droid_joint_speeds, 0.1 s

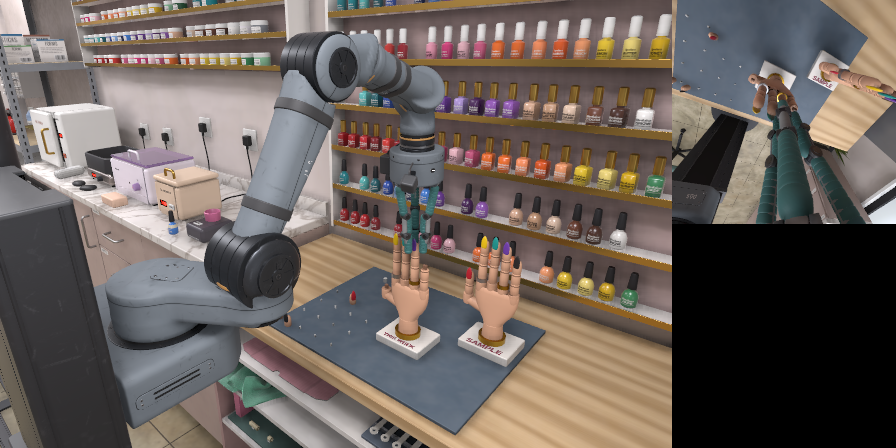R joints 56 -55 22 90 -21 77 -93, 531 -140 243, 5 1 -100, 93 -36 4, 18. Torso joints 761. Base. Camera -187 -622 620, 67 65 -36, 69 -72 -2

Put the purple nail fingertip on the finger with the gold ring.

[0.01, -0.01, -0.01, 0.01, 0.00, 0.00, 0.00, 0.76, 0.000, 0.000, 0.000, 0.00]
